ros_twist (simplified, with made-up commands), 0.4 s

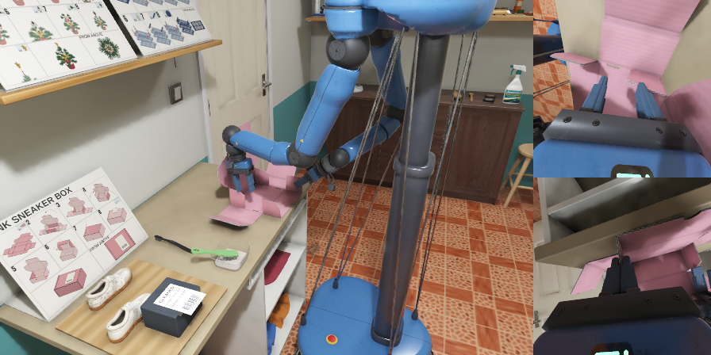R 332 -110 45, 77 3 -64, 5 99 11, 6. L 481 93 97, -18 0 -98, 98 -3 -18, 49. Base. Camera -153 1226 807, 38 -80 -46, -91 -41 -3

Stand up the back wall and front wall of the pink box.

right_twist: {linear: {x: 0.003, y: -0.011, z: -0.002}, angular: {x: -0.21, y: 0.00, z: 0.10}}
right_gripper: {position: 0.000}
left_twist: {linear: {x: -0.012, y: 0.001, z: 0.000}, angular: {x: 0.00, y: -0.01, z: 0.04}}
left_gripper: {position: 0.049}
cmd_vel: {linear: {x: 0.000, y: 0.000}, angular: {z: 0.000}}
